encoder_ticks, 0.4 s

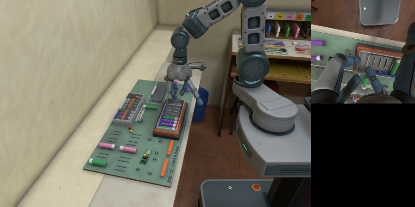R joints 69 -59 3 132 0 46 -52, 394 -204 87, 1 0 -100, 74 67 1, 22, tips 0 -21 157, 126 0 136, 0 20 158, -20 0 125. Torso joints 562. Base. Camera 458 687 686, 4 -81 -59, -100 -2 -3
2837,1376,2078,3545,2044,2566,1454,22,0,-21,157,126,0,136,0,20,158,-20,0,125,562,0,0,2048

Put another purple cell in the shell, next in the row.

2948,1478,2152,3492,2047,2547,1602,22,0,-21,158,126,0,136,0,21,157,-20,0,125,562,0,0,2048
